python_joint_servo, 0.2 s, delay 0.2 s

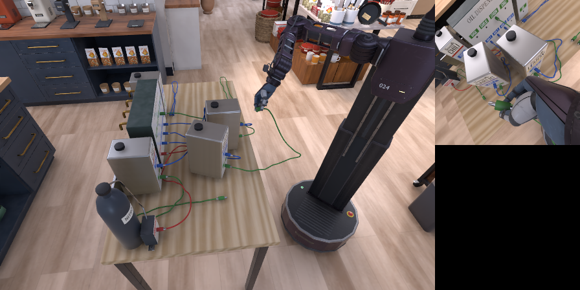R joints 71 99 -86 121 59 -49 163, 428 -411 1212, 77 39 -50, -9 -71 -70, 4, tips 10 28 104, 14 50 105, 6 38 53, -9 36 47, -18 35 43. Torso joints 911. Base. Camera 1184 -33 1830, -55 -44 -71, -63 78 0
arm.servo_j([1.241, 1.732, -1.503, 2.114, 1.036, -0.851, 2.842])
arm.gripper.move(0.004)
arm.move_thumb(0.010, 0.028, 0.104)
arm.move_index(0.014, 0.050, 0.105)
arm.move_middle(0.006, 0.038, 0.053)
arm.move_ring(-0.009, 0.036, 0.047)
arm.move_little(-0.018, 0.035, 0.043)
torso.move(0.911)
base.move(0.000, 0.000, 0.000)

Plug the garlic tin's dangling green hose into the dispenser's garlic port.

arm.servo_j([1.238, 1.739, -1.506, 2.121, 1.029, -0.857, 2.873])
arm.gripper.move(0.000)
arm.move_thumb(0.017, 0.058, 0.090)
arm.move_index(0.019, 0.022, 0.091)
arm.move_middle(0.006, 0.038, 0.054)
